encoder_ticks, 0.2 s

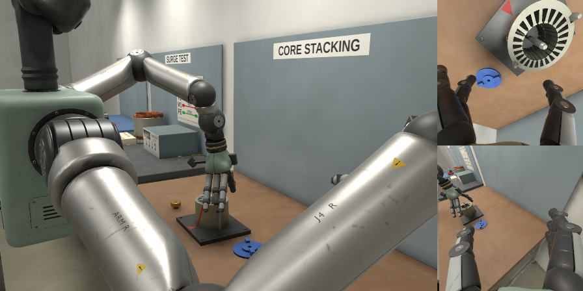R joints -2 70 38 96 -74 33 147, 526 -444 301, 61 72 -33, 75 -66 -4, 126, tips 0 -75 145, 23 74 147, 0 74 147, -23 74 147. L joints 117 20 -113 108 -66 11 36, 521 47 127, 16 -6 -99, 78 62 9, 122, tips 0 70 145, 23 -102 130, 0 -69 147, -23 -101 131. Torso joints 714. Base. Camera -36 -800 499, 52 83 -21, 85 -53 -1
2027,2847,2478,3142,1202,2429,3717,126,0,-75,145,23,74,147,0,74,147,-23,74,147,3376,2273,766,3273,1301,2173,2453,122,0,70,145,23,-102,130,0,-69,147,-23,-101,131,714,0,0,2048

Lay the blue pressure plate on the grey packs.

2027,2848,2477,3141,1203,2429,3717,126,0,-75,145,23,74,147,0,74,147,-23,74,147,3324,2174,781,3180,1297,2174,2610,122,0,71,145,23,-102,130,0,-70,147,-23,-103,129,714,0,0,2048
